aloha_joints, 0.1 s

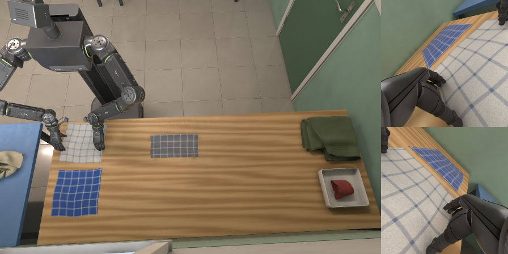R joints 79 38 -125 115 17 -63 111, 450 -121 792, 2 2 -100, 100 2 2, 77, tips 13 -5 105, 18 84 106, 3 84 105, -11 82 102, -23 82 89. L joints 77 36 -122 113 18 -61 104, 457 100 792, 1 -1 -100, -99 11 -1, 75, tips 12 5 105, 18 -82 106, 3 -84 105, -11 -81 103, -23 -81 89. Torso joints 740. Base. Camera 967 634 2217, -38 2 -92, 4 100 0
[1.343, 0.627, -2.121, 1.971, 0.311, -1.066, 1.816, 0.93, 0.012, 0.005, 0.105, 0.018, -0.082, 0.106, 0.003, -0.084, 0.105, -0.011, -0.081, 0.103, -0.023, -0.081, 0.089, 1.374, 0.657, -2.177, 2.012, 0.293, -1.104, 1.929, 0.95, 0.013, -0.005, 0.105, 0.018, 0.084, 0.106, 0.003, 0.084, 0.105, -0.011, 0.082, 0.102, -0.023, 0.082, 0.089, 0.740, 0.000, 0.000, 0.000]

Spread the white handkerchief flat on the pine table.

[1.339, 0.625, -2.121, 1.964, 0.307, -1.063, 1.818, 0.67, 0.012, -0.011, 0.107, 0.017, -0.074, 0.107, 0.003, -0.080, 0.105, -0.011, -0.079, 0.103, -0.023, -0.079, 0.090, 1.369, 0.655, -2.178, 2.006, 0.287, -1.101, 1.931, 0.70, 0.013, 0.011, 0.107, 0.018, 0.077, 0.107, 0.003, 0.080, 0.105, -0.011, 0.080, 0.102, -0.023, 0.080, 0.090, 0.740, 0.000, 0.000, 0.000]
